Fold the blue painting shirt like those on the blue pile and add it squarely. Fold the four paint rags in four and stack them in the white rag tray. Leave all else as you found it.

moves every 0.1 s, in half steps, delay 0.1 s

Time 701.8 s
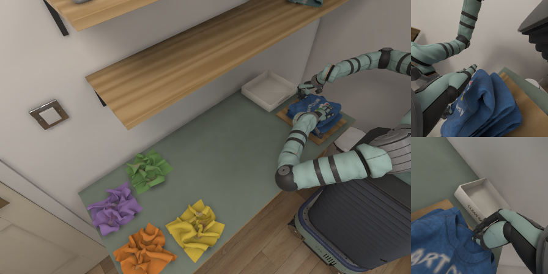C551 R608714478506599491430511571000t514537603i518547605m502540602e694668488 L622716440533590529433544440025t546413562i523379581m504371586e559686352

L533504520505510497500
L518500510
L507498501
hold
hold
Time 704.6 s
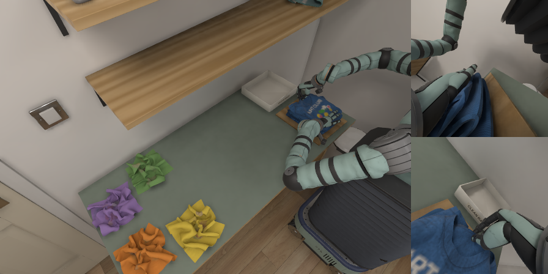C551 R608714478506599491430511571000t514537603i518547605m502540602e694668488 L633731442537588529431547445025t547413562i523379581m504371585e567697354

hold
Lt499500500
Lm501502502
hold
Lm501502503
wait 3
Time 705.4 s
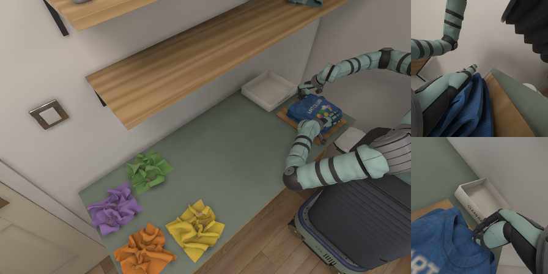C551 R608714478506599491430511571000t514537603i518547605m502540602e694668488 L633731442537588529431547445025t546413562i523379581m504371586e567697354

hold
Lm500503502
hold
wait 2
R499498502
R497498503t502521489i499483492m502500499 L503502497m501502503
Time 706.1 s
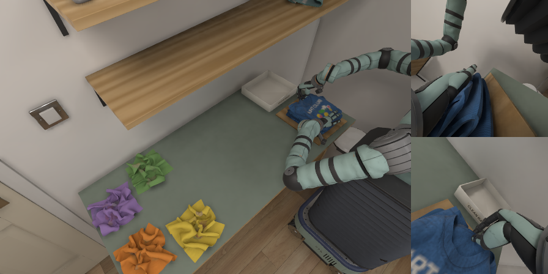C551 R608714478506599491430511571000t514537603i518547605m502540602e694668488 L633731442537588529431547445025t546413562i523379581m504372585e567697354

R497498503t500501498i499499498m501510502
R497498503t499484502i501511500m500516503
R497498503t499480502i503513500m501516503 L503504497m501502503
R497500503t499479501i502513500m501517502
R497500503t500490500i501506500m501508500
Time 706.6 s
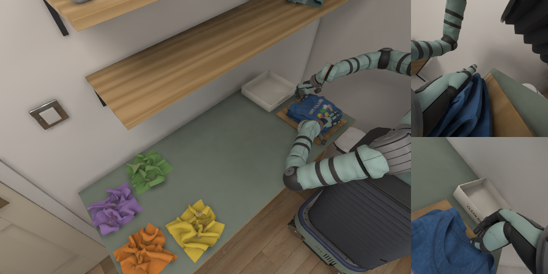C551 R607714479506599491430511571021t513523604i518558605m503556605e693668488 L633732442537588529431547445025t546413562i523379581m504371585e567697353

R497498503t500498500m500503500
Ri500499500
hold
R503492500 Lm500503503
R502484501 Lt499500500
